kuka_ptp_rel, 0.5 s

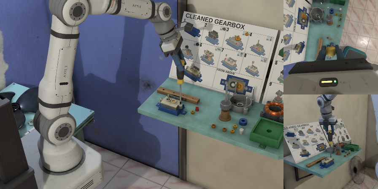R joints 9 12 105 -22 52 66, 560 -145 224, 16 -33 -93, -89 -45 0, 31. Torso joints 464. Camera -559 -1036 1108, 58 58 -58, 68 -73 -5

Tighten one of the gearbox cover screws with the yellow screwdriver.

PTP_REL {A1 -1.22, A2 3.24, A3 -4.60, A4 -1.61, A5 8.96, A6 20.95}
GRIP(21.8)
